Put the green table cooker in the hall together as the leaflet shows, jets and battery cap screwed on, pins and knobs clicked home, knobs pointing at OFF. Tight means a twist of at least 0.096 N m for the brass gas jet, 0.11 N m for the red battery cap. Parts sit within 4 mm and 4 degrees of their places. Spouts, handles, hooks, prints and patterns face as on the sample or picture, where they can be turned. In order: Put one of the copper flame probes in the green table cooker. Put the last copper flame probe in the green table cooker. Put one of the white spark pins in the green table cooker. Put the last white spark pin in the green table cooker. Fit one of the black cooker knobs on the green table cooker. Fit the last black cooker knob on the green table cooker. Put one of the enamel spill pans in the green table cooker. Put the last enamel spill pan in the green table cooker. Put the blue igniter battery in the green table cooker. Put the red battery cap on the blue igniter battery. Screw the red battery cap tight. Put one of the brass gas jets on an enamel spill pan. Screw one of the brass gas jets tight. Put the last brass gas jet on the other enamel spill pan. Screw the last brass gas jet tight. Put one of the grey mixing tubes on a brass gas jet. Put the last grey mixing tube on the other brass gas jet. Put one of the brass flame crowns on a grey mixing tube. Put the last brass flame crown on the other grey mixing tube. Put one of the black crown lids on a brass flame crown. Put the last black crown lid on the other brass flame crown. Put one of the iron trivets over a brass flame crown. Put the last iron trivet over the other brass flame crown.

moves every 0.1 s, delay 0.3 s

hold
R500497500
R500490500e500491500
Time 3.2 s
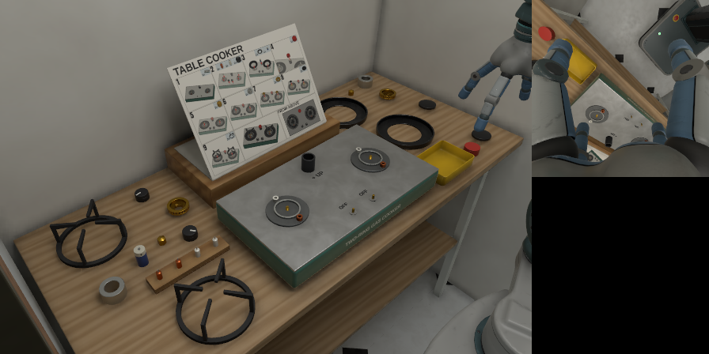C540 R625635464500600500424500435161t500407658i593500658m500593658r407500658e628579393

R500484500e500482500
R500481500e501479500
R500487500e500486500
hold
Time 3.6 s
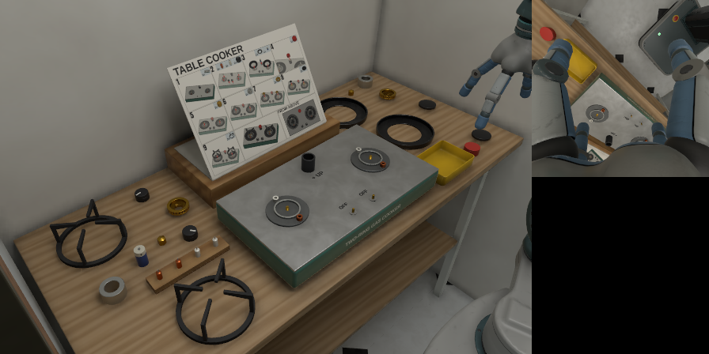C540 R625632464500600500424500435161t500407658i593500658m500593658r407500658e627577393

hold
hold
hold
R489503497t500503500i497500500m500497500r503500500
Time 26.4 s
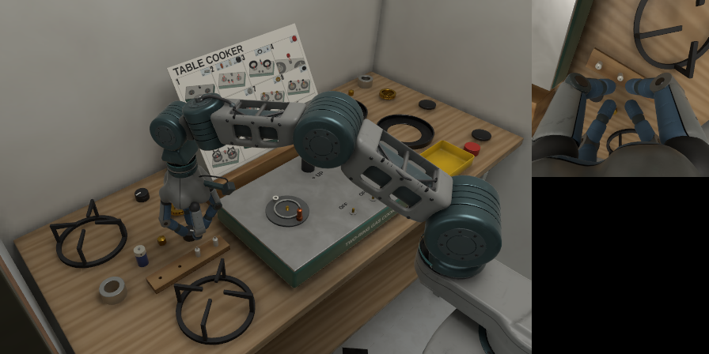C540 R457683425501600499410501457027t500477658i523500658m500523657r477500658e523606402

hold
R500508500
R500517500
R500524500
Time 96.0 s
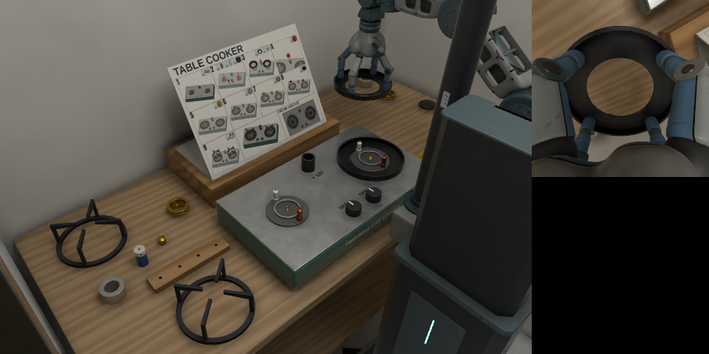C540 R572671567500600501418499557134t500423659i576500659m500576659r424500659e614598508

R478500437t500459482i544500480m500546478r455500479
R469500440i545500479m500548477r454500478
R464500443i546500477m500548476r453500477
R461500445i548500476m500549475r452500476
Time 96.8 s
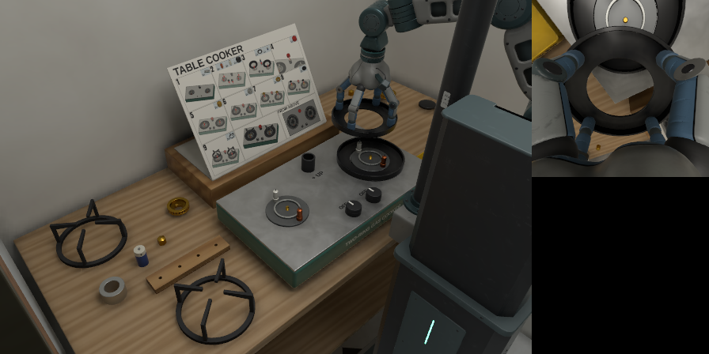C540 R561671517500600501418500557134t500423659i576500659m500576659r424500659e620583481

R461500446
R461499446e471507485
R461499446e470510484
R461500447
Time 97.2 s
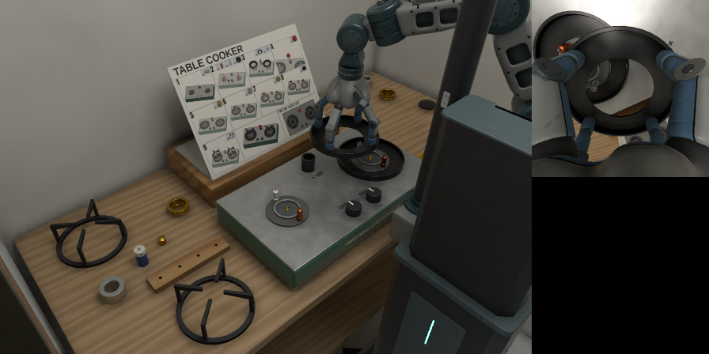C540 R545671494500600500418500557134t500423659i576500659m500576659r424500659e610583475

R460500447
R461499447
R463499448
R468500455
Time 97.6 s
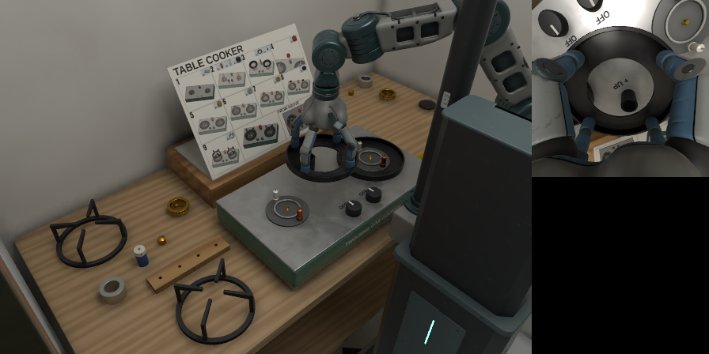C540 R528671472500600500418500557134t500423659i576500659m500576659r424500659e597586468

R476500467
R486499481
R494499492
hold
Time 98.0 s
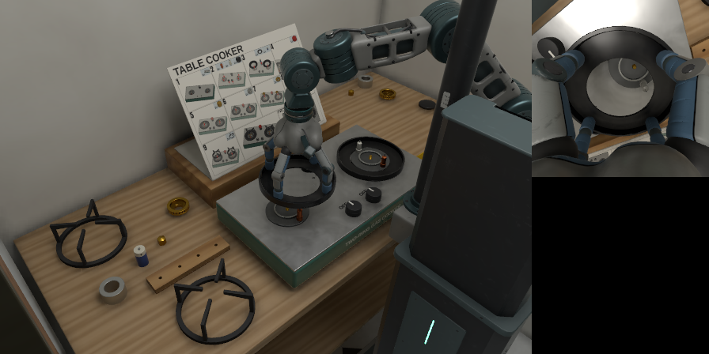C540 R514671453501600500418500557134t500423659i576500659m500576659r424500659e583591460

hold
R501499501
hold
hold
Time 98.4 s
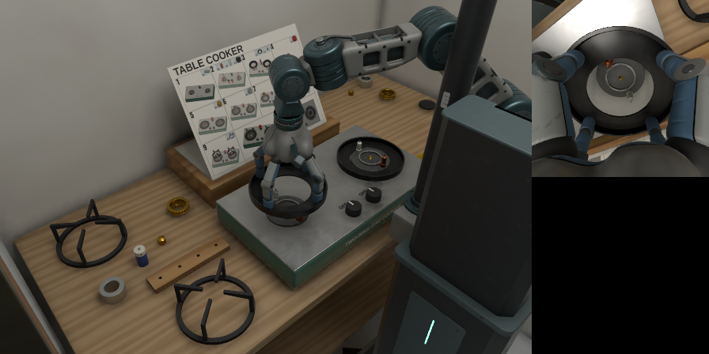C540 R509671446500600500418500557134t500423659i576500659m500576659r424500659e579592458

R500509501
R499518501
R499526501
R500529500
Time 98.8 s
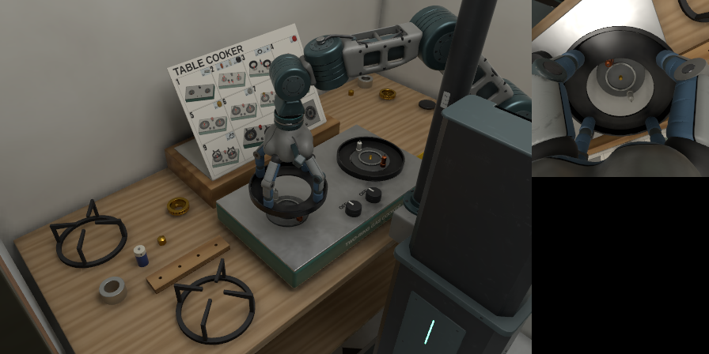C540 R509671446500600500418500557134t500423659i576500659m500576659r424500659e579592458

R501526500
R500519499
R500513500
R501510500
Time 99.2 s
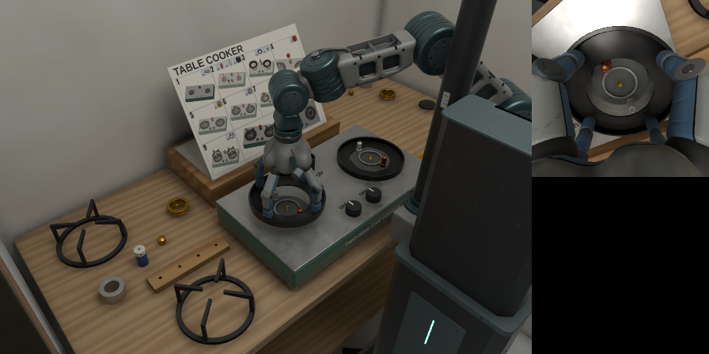C540 R509681447500600500418500557134t500423659i576500659m500576659r424500659e577595458

hold
R500501500
hold
hold
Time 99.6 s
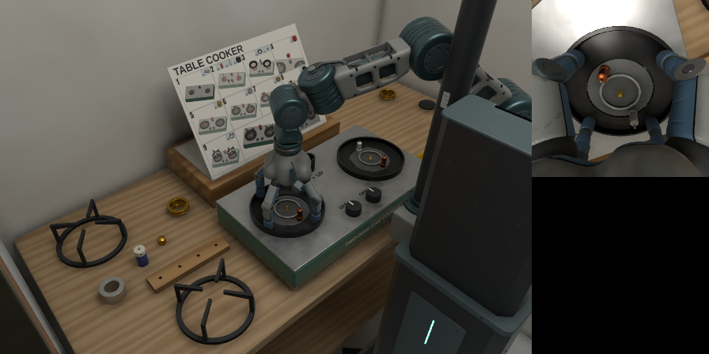C540 R509687447500600500418500557134t500423659i576500659m500576659r424500659e576597458

R500500500t500496497i507500496m500506496r493500496
R500499500t500503498i497500498m500497498r503500498
Rt500506498i494500498m500493498r507500498
R500497500t500511500i489500500m500488500r511500500
R500494500t500512500i488500500m500487500r513500500
R500490500t500512500i487500500m500487500r513500500
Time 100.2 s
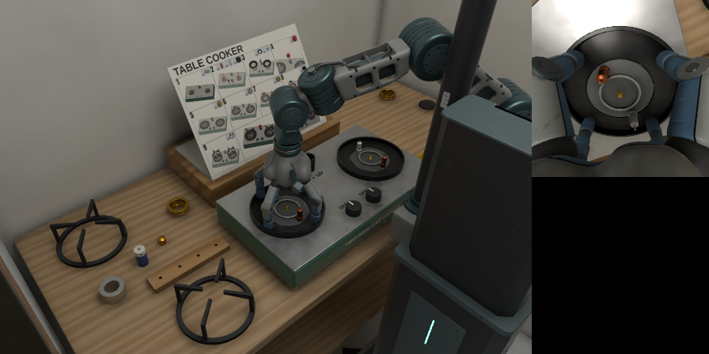C540 R508687447500600500418500557132t500424658i576500657m500575657r425500657e575598458

R500483500t500512500i488500500m500488500r512500500
R499478501t500512500i488500500m500488500r512500500
R497472503t500512500i488500500m500488500r512500500
R494470505t500512500i488500500m500488500r512500500
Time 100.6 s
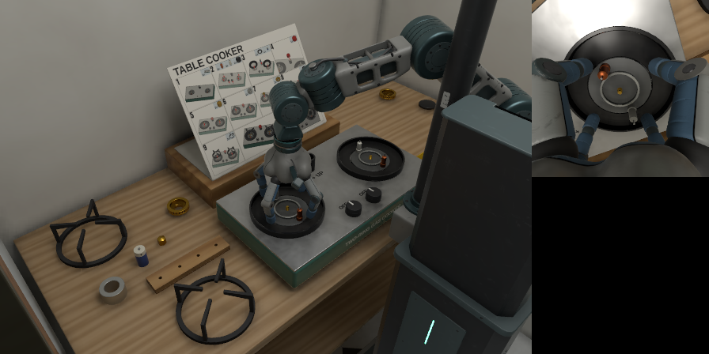C540 R508684447500600500418500557103t500439657i562500657m500561657r439500657e576597458

R487470510t500512500i488500500m500488500r512500500
R482476515t500512500i488500500m500488500r512500500
R477484520t500512500i488500500m500488500r512500500e481509506
R474492522t500512500i488500500m500488500r512500500e478515507
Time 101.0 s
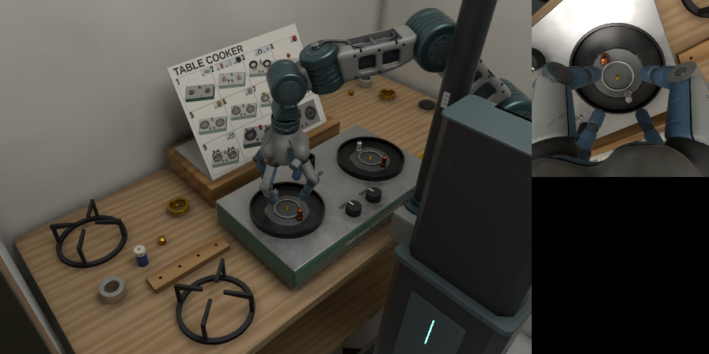C540 R507673448500600500418500557074t500454658i548500658m500547657r452500657e577593459

R473499522t500505500i488500500m500490500r511500500e476514506
R474503521t500505500i495500500m500495500r505500500e477512505
R478507517t500501500m500499500
R484509514t500517493i478500490m500478490r522500490
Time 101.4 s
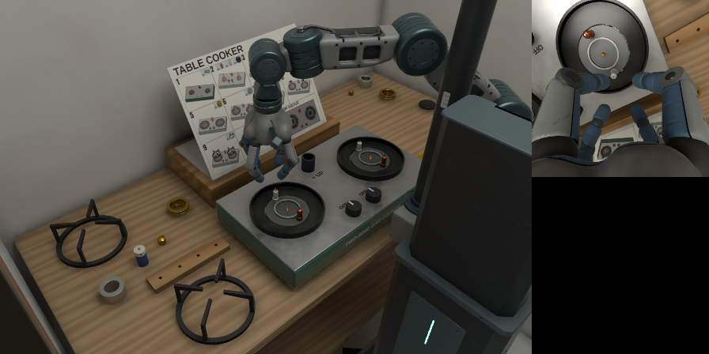C540 R497667457500600500418500557046t500468658i534500658m500533657r466500658e570596461

R491510509t500502499i498500499m500498499r502500499
R495509504t500511496i483500493m500483493r517500493
Rt500493503i509500504m500509504r491500504
R500501500m500508504
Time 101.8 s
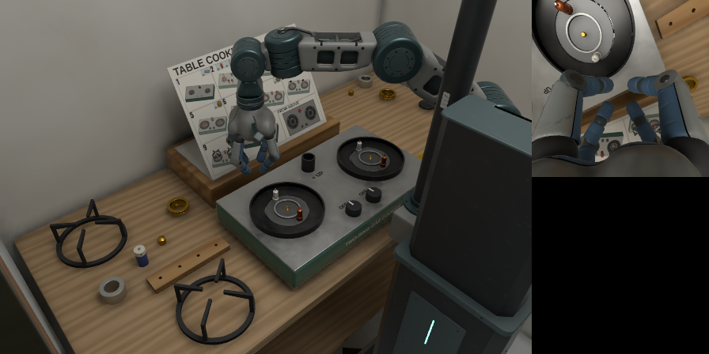C540 R489670464500600500418501557024t500478655i522500654m500521654r479500654e561601463

hold
hold
Rt500499501
B497500501
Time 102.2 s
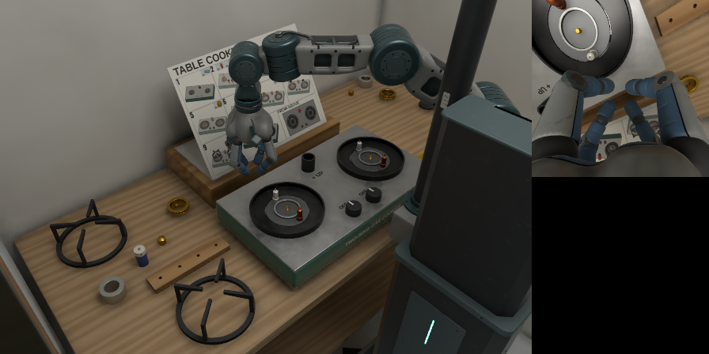C540 R488672464500600500418500557032t500474657i525500656m500525656r475500656e560603463

B487500505
B472500512
B459499518
B449499523
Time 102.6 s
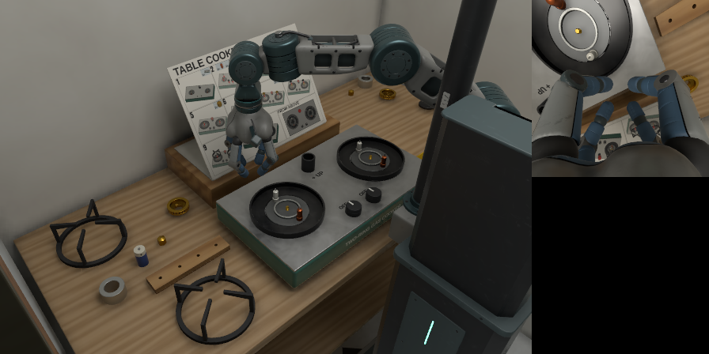C540 R487671464500600500418500557037t500472658i528500657m500528658r473500657e560603463

B443499524
R500500499 B440499524
B442499524
B448499522
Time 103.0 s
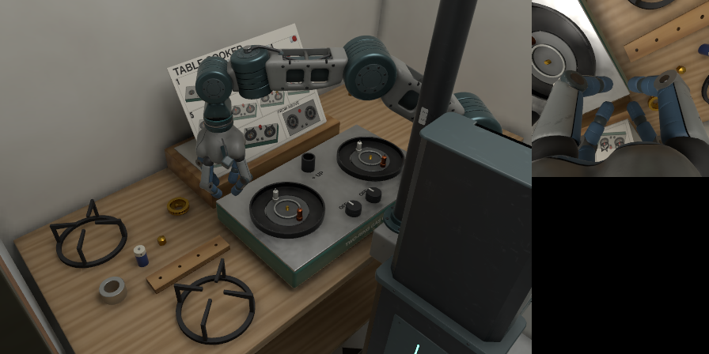C540 R471672443500600500415500552037t500472658i528500657m500528658r472500657e545603449

B457499518
R501499502 B469499512
B483500505
hold
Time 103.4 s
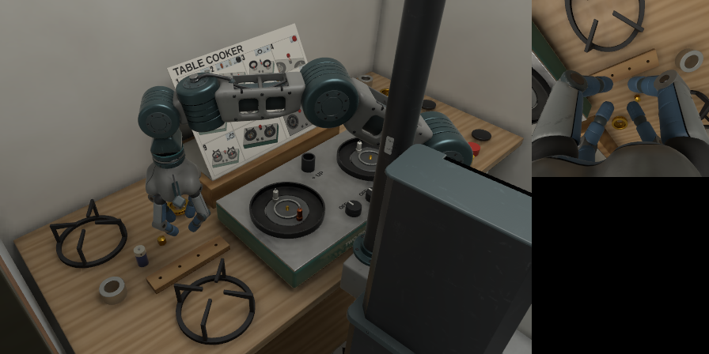C540 R451672416500600500411500546037t500472658i528500657m500528658r472500657e525603427

hold
R501500501
hold
hold
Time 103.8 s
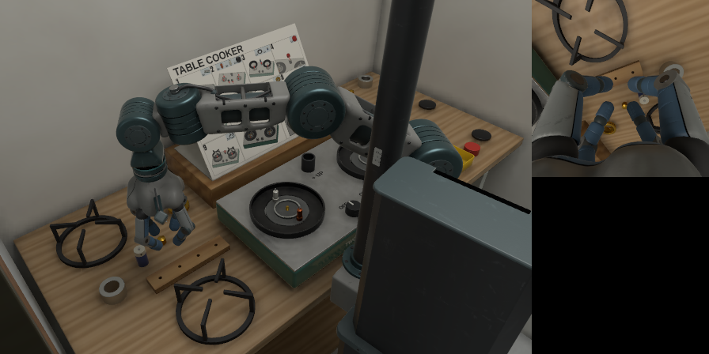C540 R446672409500600500410500545037t500472658i528500657m500528658r472500657e518603419

hold
Re500504501
Re500512502
Re501520503
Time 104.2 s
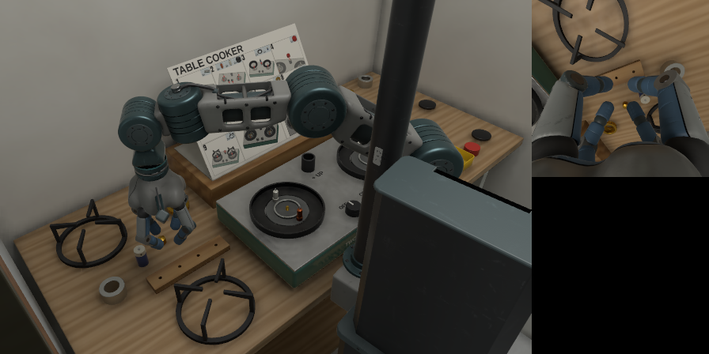C540 R447672410500600500411500545037t500472658i528500657m500528658r472500657e518603419

Re499523503
hold
hold
hold
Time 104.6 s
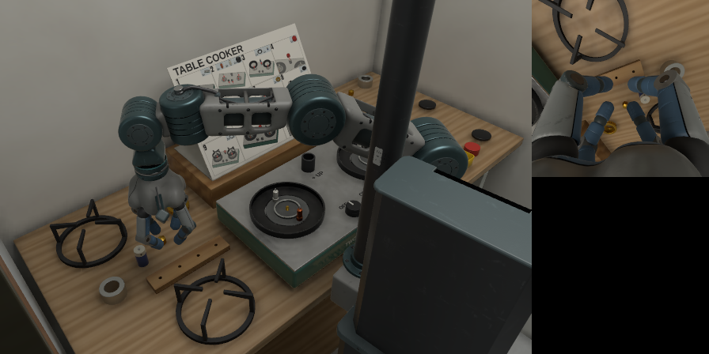C540 R446672410500600500411500545037t500472658i528500657m500528658r472500657e518607420

R493504504e489522508
R484509510
R474518519
R466521520
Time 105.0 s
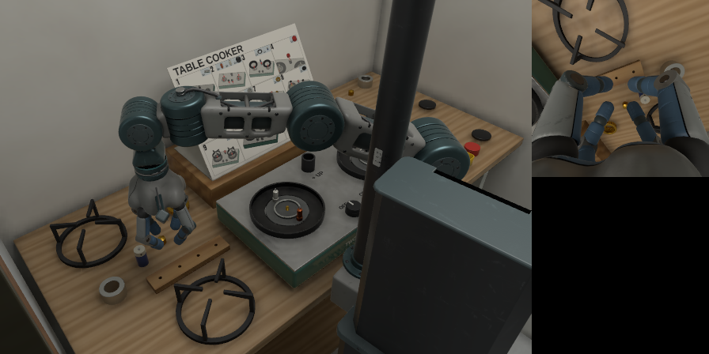C540 R446672410500600500410500545037t500472658i528500657m500528658r472500657e518611420

R462522521
R463521522
R471517517
R480510512
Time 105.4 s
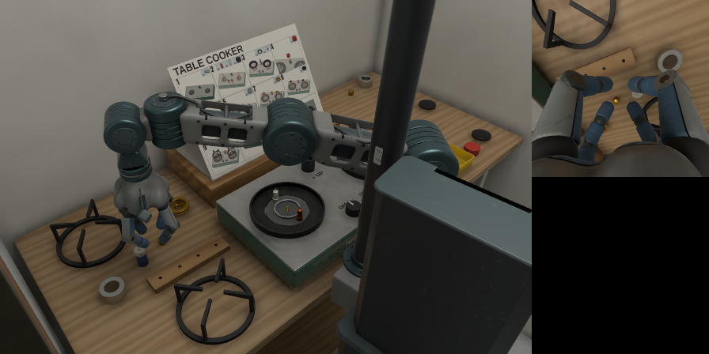C540 R435679417501600500411501545037t500472658i528500657m500528658r472500657e508620423

R489504506
hold
hold
hold
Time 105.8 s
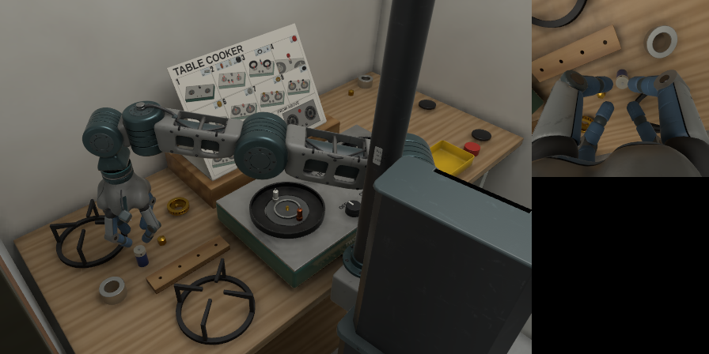C540 R424685423501600499411501545037t500472658i528500657m500528658r472500657e496626420

hold
R500508500
R500517500500499500500e503504498
R500524500e502501497
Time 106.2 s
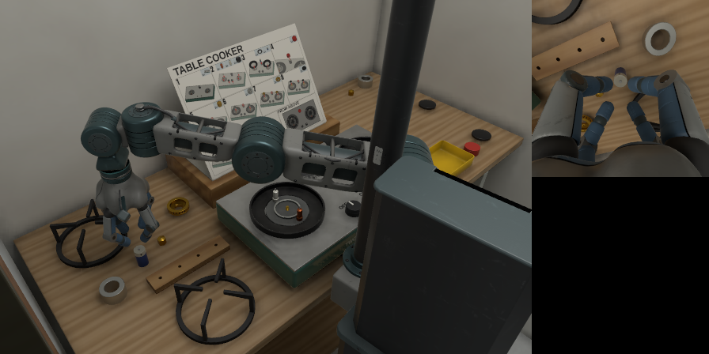C540 R424685424500600500411500545037t500472658i528500657m500528658r472500657e495628420

R500524500e503504499
R501523500e502508501
R500519500
R500510500
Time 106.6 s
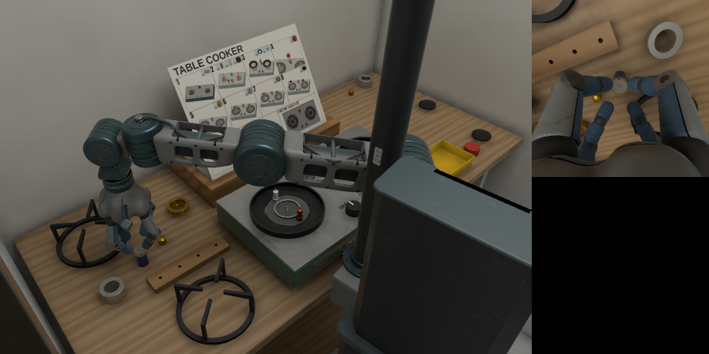C540 R424692424500600500410500544037t500472658i528500657m500528658r472500657e496629419

R500504500
hold
hold
hold
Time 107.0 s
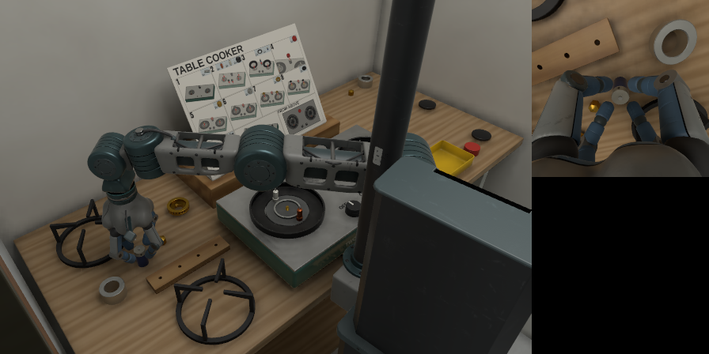C540 R424699424500600500410500544037t500472658i528500657m500528658r472500657e496632419

Rt500511500i489500501m500489500r511500501
hold
Rt500502499i498500499m500497499r502500499
Rt500506496i491500495m500490495r509500495
Rt500512493i483500490m500482490r517500490
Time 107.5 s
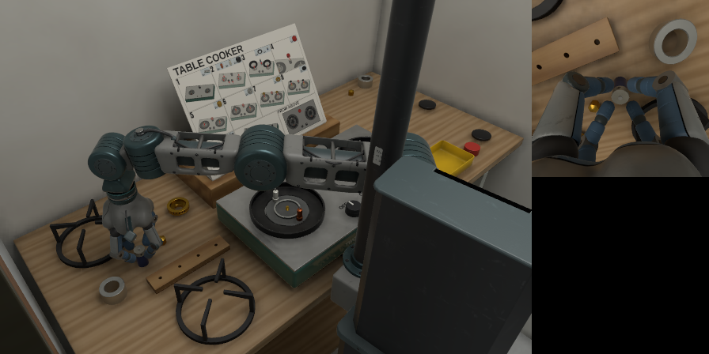C540 R424699424500600500410500544028t500477658i524500658m500524658r476500658e496632419

Rt500516493i477500488m500477488r522500488
Ri479500489
R500498500r520500489
R500491500
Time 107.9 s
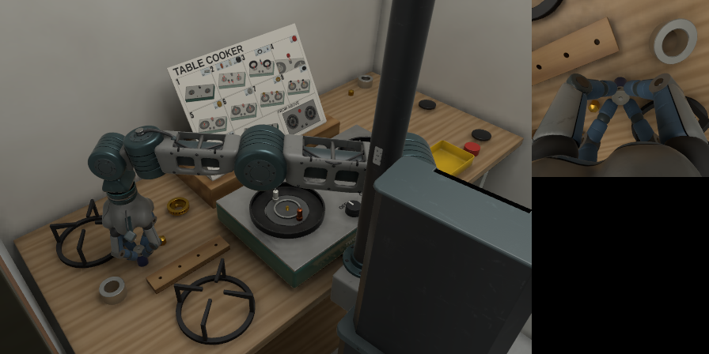C540 R424699424500600500410500544020t500481656i520500656m500520657r481500656e496632419

R501481500
R503467501
R507453503e506463500
R513445508e513447501
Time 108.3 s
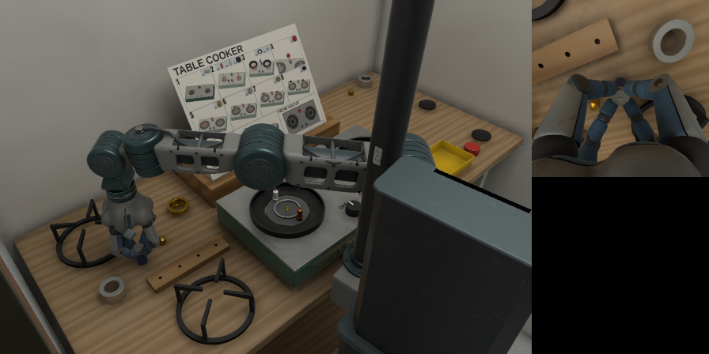C540 R424697424500600500410500544020t500481657i520500656m500519657r481500656e496631419

R522445514e521446507
R533452520
R542463527500501500500
R548475531
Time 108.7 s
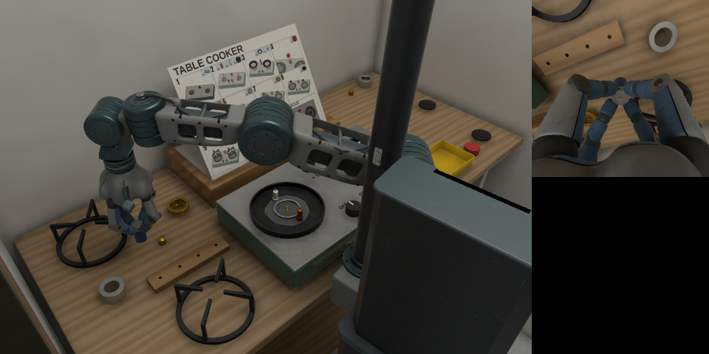C540 R427677426500600500410500544020t500481657i520500656m500519657r481500656e498617420

R552486533
R553493534
R554497535
R554499534
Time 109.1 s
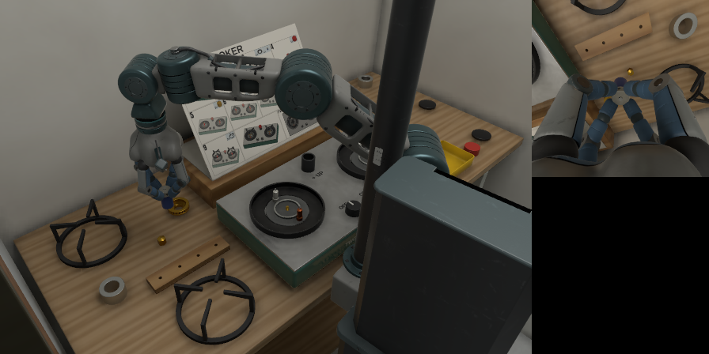C540 R445664437499600500411499545019t500481657i520500656m500519657r481500656e515599428

R554500534
R554500534
R553500535
R553499535
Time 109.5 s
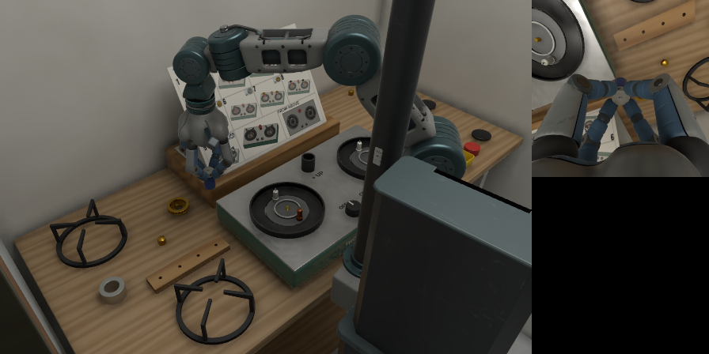C540 R467663451499600500410499545019t500481657i520500656m500519657r481500656e536588437

R553499534500501499500
R554500534
R553500534
R552500534
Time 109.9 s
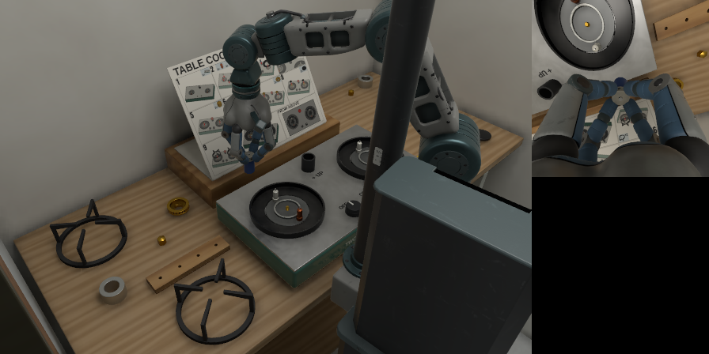C540 R489663466499600500410499545019t500481657i520500656m500519657r481500656e554582443

R550499533
R543499528
R532500520
R519500511
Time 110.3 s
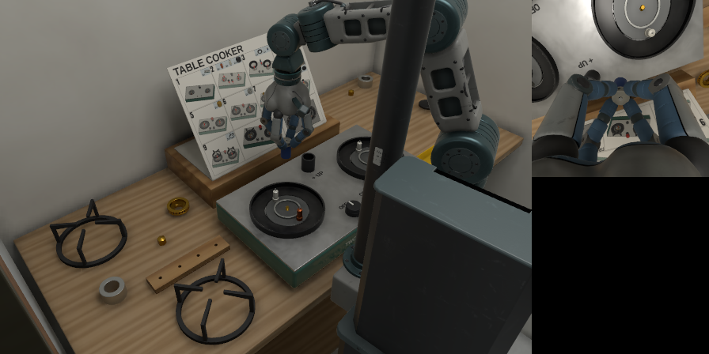C540 R511663480499600500411499545019t500481657i520500656m500519657r481500656e571578446

R508500505
hold
hold
hold
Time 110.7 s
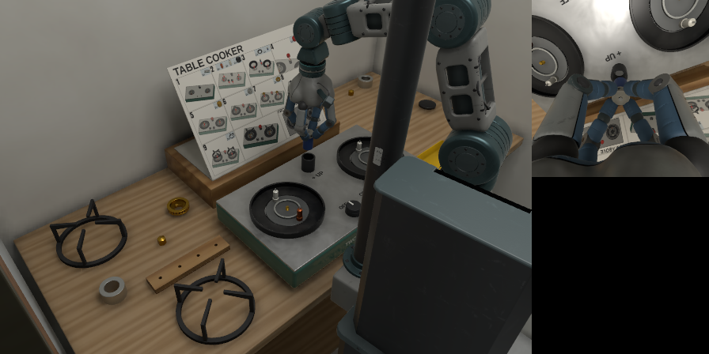C540 R523663487499600500411500545019t500481657i520500656m500519657r481500656e580577447

R501510498
R501520498
R501521499
R500517499
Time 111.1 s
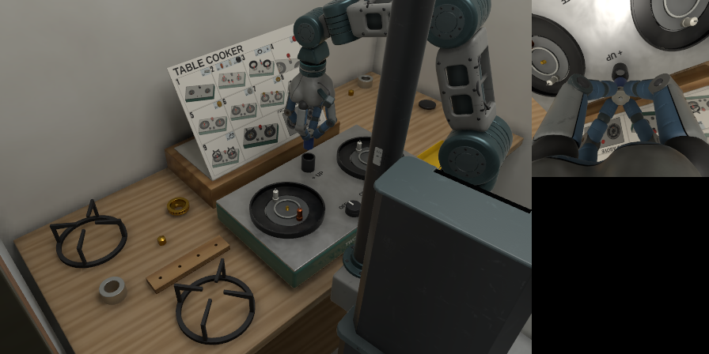C540 R523663487500600500411500545019t500481657i520500656m500519657r481500656e580577447

R500517500
R501520500
R501519500
R500515500
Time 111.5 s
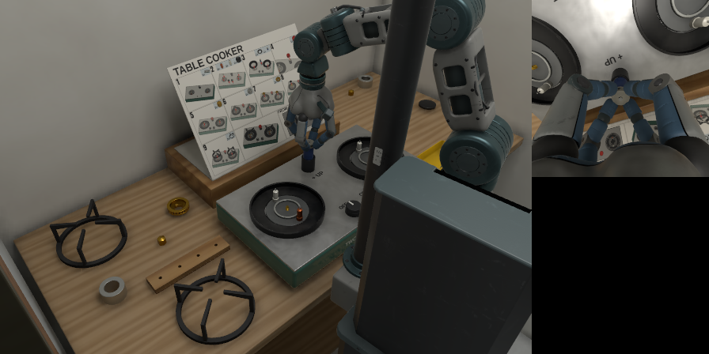C540 R524672487500600500411500545019t500481657i520500656m500519657r481500656e578578448

R500508500
R500503500
hold
hold
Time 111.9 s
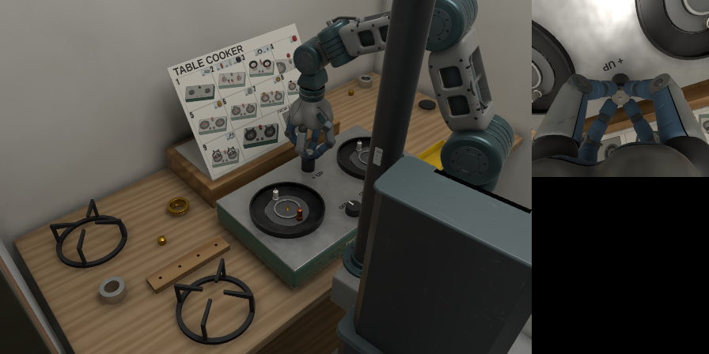C540 R524679487500600500411500545019t500481657i520500656m500519657r481500656e576579450

hold
R500498500t500507497i490500496m500489495r510500496
Rt500499500i501500500m500499500r501500500
Rt500498500i502500500m500502500r498500500
R500497500t500496500i504500500m500504500r496500500
R500488500t500489500i510500500m500511500r489500500
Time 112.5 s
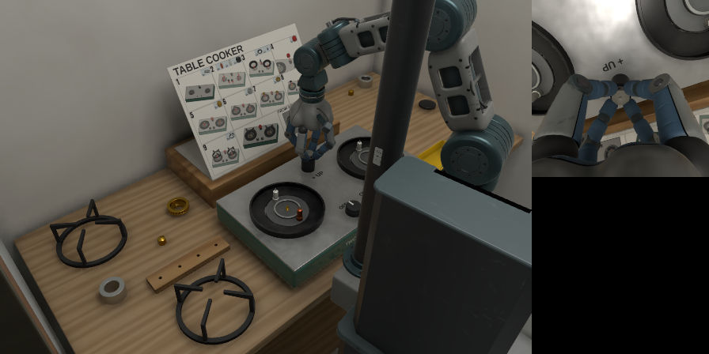C540 R524679487500600500411500545020t500481657i520500656m500520657r481500656e576580450

R504479501t500484500i515500500m500516500r484500500
R521477506500498500500t500488500i512500500m500513500r487500500
R540480513500497500500r492500500
R553487517500496500500
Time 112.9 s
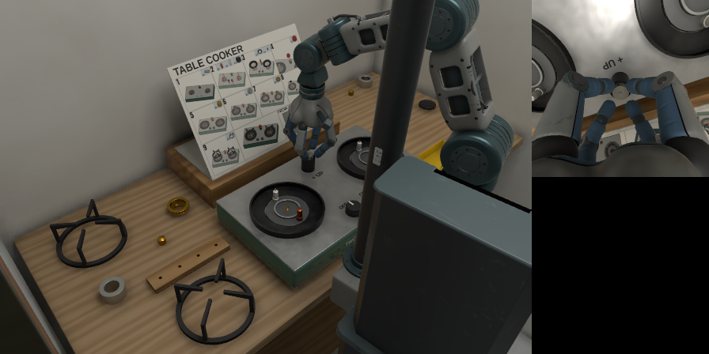C540 R524676487500600500411500545035t500473657i527500657m500527657r474500657e577579450

R558493519500495500500
R559498520500494499500
R560499520500494499500
R559499520500495500500
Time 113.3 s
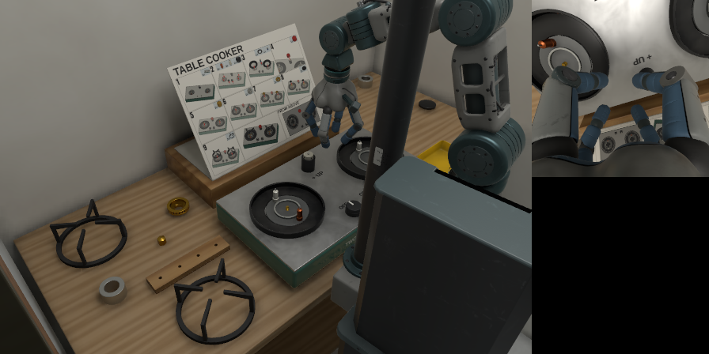C540 R540669492499600500409499541054t500464657i536500657m500537657r463500657e588576447

R560500520500495500500
R560500520500495499500
R559500519500495499500
R559500519500495499500
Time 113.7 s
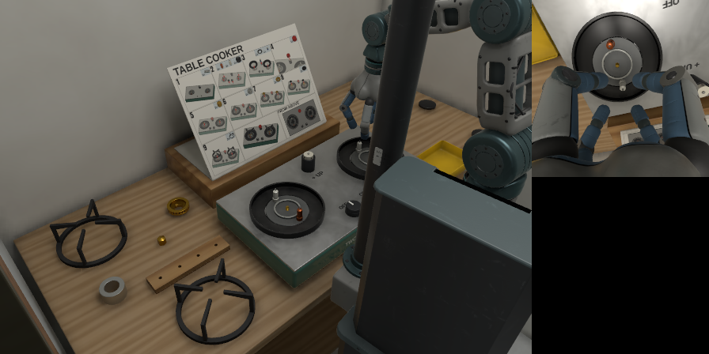C540 R565668500499600500406499533055t500464657i536500657m500537657r463500657e602575445

R560500520500495500500
R560500520500494500500
R559500520500494499500
R559500520500495499500
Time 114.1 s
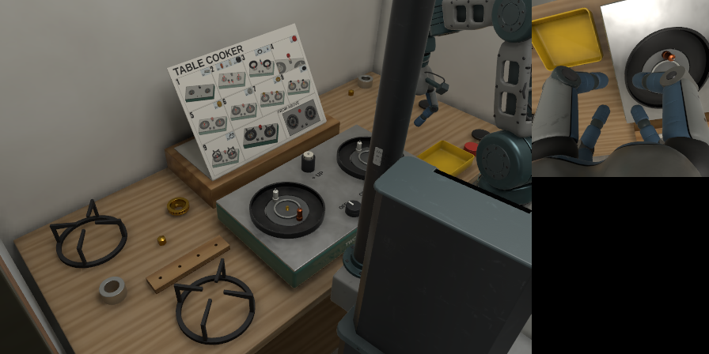C540 R590668508500600500403500526055t500464657i536500657m500537657r463500657e611575445

R559501520501495500500
R559504520501495500500
R558509519501495499500
R555518519500495499500
